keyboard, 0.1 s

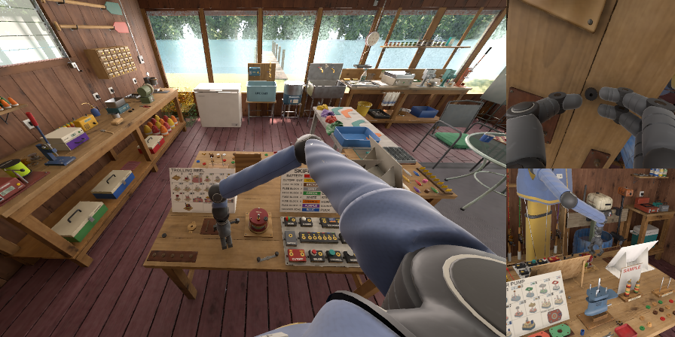R -153 913 483, 0 100 0, 28 0 -96, 24, tips 0 -24 159, 15 22 160, -15 23 161. Base. Camera 935, 0 63 77, 100 0 0

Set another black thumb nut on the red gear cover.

> f6 w1 x1
